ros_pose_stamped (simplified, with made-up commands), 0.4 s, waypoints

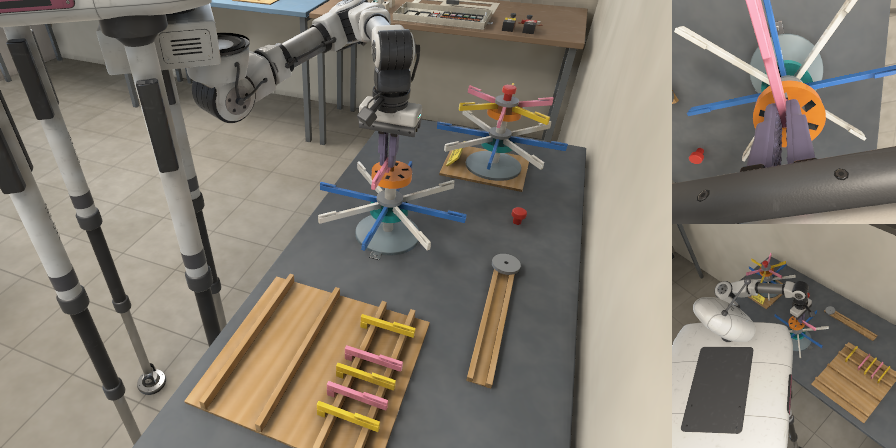R 536 -220 1020, 2 3 -100, -80 61 0, 7. Base. Camera 206 -1047 1538, 20 77 -61, 97 -26 -1
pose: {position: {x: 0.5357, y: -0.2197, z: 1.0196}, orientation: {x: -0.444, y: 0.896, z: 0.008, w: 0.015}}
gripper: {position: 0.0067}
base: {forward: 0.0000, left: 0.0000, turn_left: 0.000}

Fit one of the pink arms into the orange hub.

pose: {position: {x: 0.5364, y: -0.2193, z: 1.0113}, orientation: {x: -0.442, y: 0.897, z: 0.009, w: 0.018}}
gripper: {position: 0.0000}
base: {forward: 0.0001, left: 0.0004, turn_left: 0.000}
